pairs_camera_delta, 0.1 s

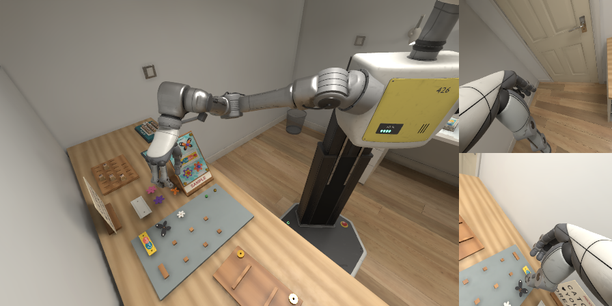R -170 72 572, 4 79 61, -38 58 -72, 36, tips 14 25 134, 25 76 136, 7 77 135, -11 43 71. L 891 124 168, 4 78 63, 6 -63 77, 104, tips 9 10 133, 25 -112 135, 7 -113 135, -11 -113 131. Base. Camera 712, -4 -78 -63

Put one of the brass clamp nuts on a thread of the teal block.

R: position x=+0 y=+0 z=+0 rotation rx=-0.1 ry=+0.1 rz=-0.1 thumb thumb_x=+0 thumb_y=+0 thumb_z=+0 index index_x=+0 index_y=-1 index_z=+0 middle middle_x=+0 middle_y=+0 middle_z=+0 ring ring_x=+0 ring_y=+0 ring_z=+0 | L: position x=+0 y=-1 z=+0 rotation rx=-0.1 ry=+0.0 rz=+0.0 | base forward=+20 left=+38 turn_left=+2.0
